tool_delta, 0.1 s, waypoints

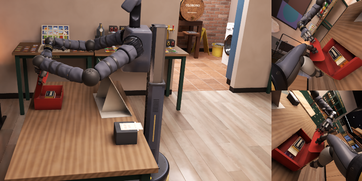R -578 586 1924, -16 92 -36, 28 -31 -91, 76, tips 11 0 124, 24 89 125, 8 93 125, -10 40 66, -22 39 60. L -543 586 1715, -27 92 30, 2 32 -95, 76, tips 11 -1 124, 24 -89 126, 8 -94 125, -10 -40 65, -21 -39 59. Base. Camera 790, 2 35 94, 100 -5 0

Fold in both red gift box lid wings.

R504509502498500513437t506541496i499476498m498476498r500500495l501501495 L505491503501500487478t505486501i500507500m498508500r500500495l501500497 B500500500
